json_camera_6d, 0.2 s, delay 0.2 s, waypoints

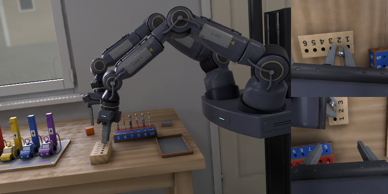R -168 99 1103, 11 99 -8, -99 11 1, 88. L -150 157 1014, -14 96 23, 17 -20 96, 18. Camera 381, -11 -98 -19
{"right": {"position": [-0.168, 0.099, 1.103], "rotation": [-0.018, -0.075, -0.997, -0.994, 0.113, 0.009], "gripper": 0.088}, "left": {"position": [-0.150, 0.157, 1.014], "rotation": [-0.975, -0.177, 0.132, 0.167, -0.204, 0.965], "gripper": 0.018}}

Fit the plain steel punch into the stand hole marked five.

{"right": {"position": [-0.168, 0.099, 1.103], "rotation": [-0.018, -0.075, -0.997, -0.994, 0.113, 0.009], "gripper": 0.088}, "left": {"position": [-0.150, 0.155, 1.014], "rotation": [-0.975, -0.179, 0.132, 0.168, -0.204, 0.964], "gripper": 0.000}}
